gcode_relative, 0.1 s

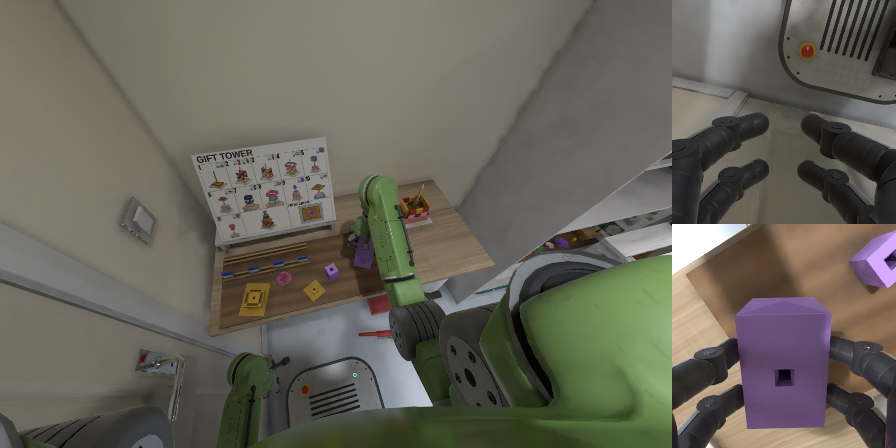R 451 -207 982, 0 1 -100, 46 89 1, 51, tips 18 -33 146, 18 34 146, -18 34 146, -18 -33 146. L 194 191 691, 0 0 -100, -98 -20 0, 21, tips 18 18 146, 18 -18 147, -18 -18 147, -18 18 147. Base. Head -14 53. Camera 101 -18 1621, 58 -14 -80, -24 -97 0

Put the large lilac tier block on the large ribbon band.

T1 G91 G1 X9.3 Y-15.0 Z14.1 A0.0 B0.1 C-3.3 S36.7
T2 G91 G1 X0.0 Y0.0 Z0.0 A0.0 B0.0 C0.0 S20.7
